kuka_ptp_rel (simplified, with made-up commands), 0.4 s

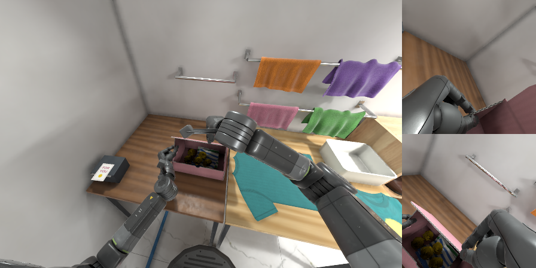R joints 63 14 -59 120 25 -101 63, 444 34 1063, 21 13 -97, 95 20 23, 0, tips 14 39 125, 17 50 125, 7 44 74, -10 40 66, -21 39 59. L joints 1 16 -24 105 -55 -46 163, 524 207 899, 93 -35 -9, -34 -93 12, 0, tips 16 -38 125, 17 -52 126, 6 -45 63, -10 -43 56, -22 -41 51. Torso joints 329. Base. Head 8 42. Camera 82 12 1425, 72 10 -68, 14 -99 0

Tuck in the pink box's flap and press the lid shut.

R: PTP_REL {A1 2.20, A2 -1.91, A3 -1.05, A4 -11.21, A5 2.49, A6 6.41, A7 -8.52}
